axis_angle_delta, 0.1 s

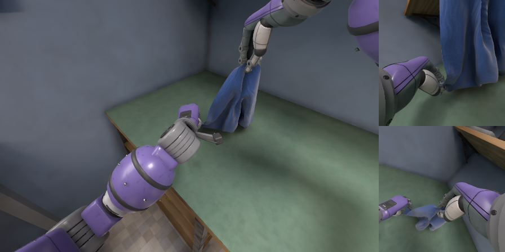R 561 -97 278, 10 3 -99, 96 25 11, 0, tips 15 42 123, 21 55 125, 4 52 124, -12 49 122. L 600 13 61, 52 -20 -83, -86 -18 -49, 0, tips 15 -43 122, 21 -55 125, 4 -55 124, -12 -52 122. Base. Head 5 42. Camera 198 7 410, 74 7 -67, 9 -100 0

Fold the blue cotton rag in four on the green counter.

right position: -0.5 -0.7 0.1; rotation: -0.37 -0.44 -0.82 1.2; thumb: 0.1 1.3 -0.5; index: -0.1 -0.9 -0.3; middle: 0.0 -0.2 -0.1; ring: 0.0 0.0 0.0
left position: 0.7 0.4 2.1; rotation: 0.24 0.62 -0.75 3.4; thumb: 0.2 -1.2 -0.5; index: 0.0 0.8 -0.3; middle: 0.0 0.1 0.0; ring: 0.0 0.0 0.0
